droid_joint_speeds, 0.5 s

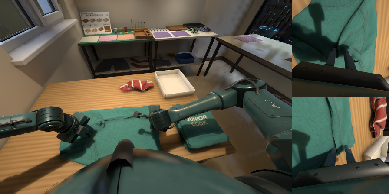R joints 71 35 -106 124 -156 82 15, 421 -101 827, 61 0 -80, 79 -7 61, 27. L joints 87 63 -114 127 60 -59 -51, 383 223 833, 24 -10 -96, 79 -55 26, 26. Torso joints 384. Base. Head -10 46. Camera 108 -14 1313, 68 -12 -72, -17 -99 0

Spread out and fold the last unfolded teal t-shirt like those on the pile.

[0.15, 0.05, 0.14, 0.34, 0.40, 0.24, 0.03, 0.73, 0.22, 0.13, 0.09, 0.21, 0.30, -0.25, -0.27, 0.72, -0.006, 0.000, 0.000, 0.000, 0.00, 0.00]
